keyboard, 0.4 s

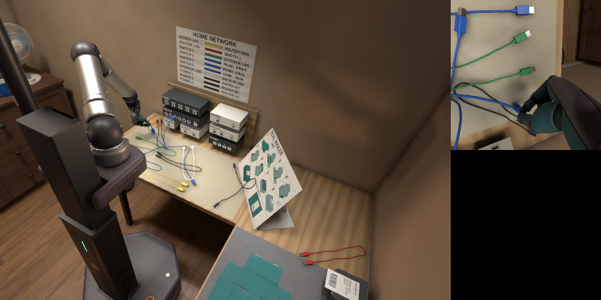R -381 900 1254, 65 66 38, -71 71 -3, 0, tips 15 41 125, 16 53 126, 6 45 63, -10 43 56, -22 42 51. Base. Camera 997, 6 64 76, 100 -9 0

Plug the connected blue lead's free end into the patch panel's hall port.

> a12 f51 w4 q3
